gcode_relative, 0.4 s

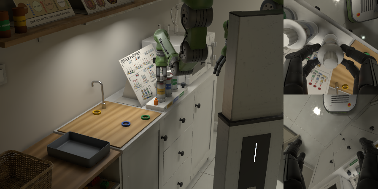R 367 -130 1031, 0 0 -100, 0 100 0, 126, tips 18 -74 147, 18 74 147, -18 74 147, -18 -74 147. L 529 206 958, 0 0 -100, -97 26 0, 43, tips 19 29 146, 18 -30 146, -18 -30 146, -18 29 146. Base. Camera -1525 891 1749, 89 -25 -38, -27 -96 -1

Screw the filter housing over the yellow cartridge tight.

T2 G91 G1 X0.3 Y0.3 Z0.4 A0.0 B0.1 C-6.0 S28.4
T2 M100 (middle) 0.0 -0.9 0.4
